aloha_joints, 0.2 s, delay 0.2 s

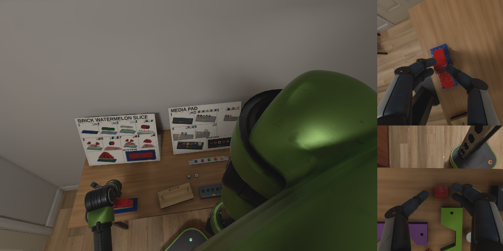R joints 74 -10 96 -43 -74 -136, 56 -530 911, -33 22 -92, 49 87 3, 44, tips 0 -31 145, 12 30 146, -12 30 147. L joints -26 -3 103 4 -65 138, 486 72 981, 20 31 -93, 51 -84 -17, 20, tips 0 19 145, 12 -16 147, -12 -19 146. Torso joints 816. Base. Camera 87 -52 1815, 45 -41 -79, -68 -74 0
[-0.452, -0.057, 1.796, 0.072, -1.133, 2.410, 0.15, 0.000, 0.019, 0.145, 0.012, -0.016, 0.147, -0.012, -0.019, 0.146, 1.299, -0.182, 1.678, -0.744, -1.291, -2.371, 0.35, 0.000, -0.031, 0.145, 0.012, 0.030, 0.146, -0.012, 0.030, 0.147, 0.816, 0.000, 0.000, 0.000]

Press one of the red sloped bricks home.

[-0.453, -0.052, 1.787, 0.125, -1.180, 2.267, 0.06, 0.000, 0.013, 0.145, 0.012, -0.008, 0.147, -0.012, -0.013, 0.146, 1.299, -0.181, 1.678, -0.744, -1.291, -2.370, 0.35, 0.000, -0.032, 0.145, 0.012, 0.029, 0.146, -0.012, 0.030, 0.147, 0.816, 0.000, 0.000, 0.000]
